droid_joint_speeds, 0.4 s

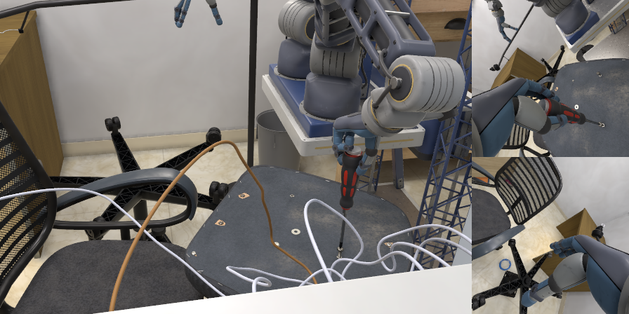R joints -19 -14 11 132 -29 32 50, 521 8 951, 0 0 -100, 100 0 0, 81, tips 13 -10 103, 18 89 104, 3 90 105, -11 90 102. L joints 61 44 -32 74 -147 -107 14, 335 580 867, 2 -4 -100, -32 95 -5, 21, tips 13 -20 104, 21 -53 105, 6 -55 105, -8 -36 47. Torso joints 360. Camera 651 1224 1289, -16 -84 -51, -98 18 1

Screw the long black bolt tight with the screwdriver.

[0.00, 0.00, 0.00, 0.00, 0.00, 0.00, 0.00, 0.00, 0.000, 0.000, 0.000, 0.000, 0.000, 0.000, 0.000, 0.000, 0.000, 0.000, 0.000, 0.000, -0.10, -0.35, -0.36, 0.79, 0.95, 0.77, 1.19, 0.92, 0.000, 0.000, 0.000, 0.000, 0.000, 0.000, 0.000, 0.000, 0.000, 0.000, 0.000, 0.000, 0.000]
